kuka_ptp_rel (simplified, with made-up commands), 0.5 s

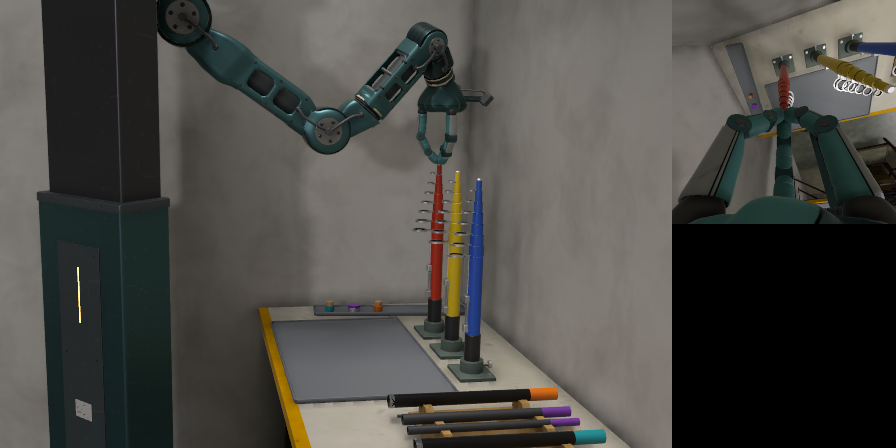R joints 45 47 92 29 -106 151, 486 -329 384, 0 0 -100, -100 -2 0, 0, tips 0 -8 153, 7 4 153, -7 4 153. Torso joints 734. Base. Camera -1062 -1232 548, 79 59 -17, 61 -80 1

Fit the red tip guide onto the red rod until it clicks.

PTP_REL {A1 -0.11, A2 -2.07, A3 -2.55, A4 -0.64, A5 3.85, A6 -2.10}
SET_middle({middle_x 1.3, middle_y -0.2, middle_z 0.4})
